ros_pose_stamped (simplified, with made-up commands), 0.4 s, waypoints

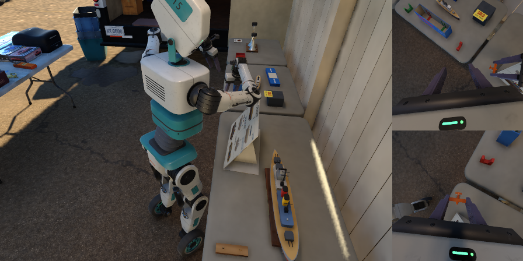R 528 100 195, 4 30 -95, 90 -42 -9, 51. L 540 271 320, 42 1 -91, 1 -100 0, 70. Base. Camera -545 -923 1016, 49 63 -61, 79 -61 0
right_pose: {position: {x: 0.5283, y: 0.0996, z: 0.1946}, orientation: {x: -0.838, y: -0.524, z: -0.099, w: 0.116}}
right_gripper: {position: 0.0510}
left_pose: {position: {x: 0.5404, y: 0.2710, z: 0.3199}, orientation: {x: -0.977, y: -0.003, z: -0.214, w: 0.003}}
left_gripper: {position: 0.0699}
base: {forward: 0.0000, left: 0.0000, turn_left: 0.000}

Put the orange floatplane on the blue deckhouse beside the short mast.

right_pose: {position: {x: 0.4710, y: 0.0767, z: 0.3327}, orientation: {x: -0.815, y: -0.518, z: -0.085, w: 0.244}}
right_gripper: {position: 0.0461}
left_pose: {position: {x: 0.5404, y: 0.2707, z: 0.3200}, orientation: {x: -0.977, y: -0.002, z: -0.214, w: 0.003}}
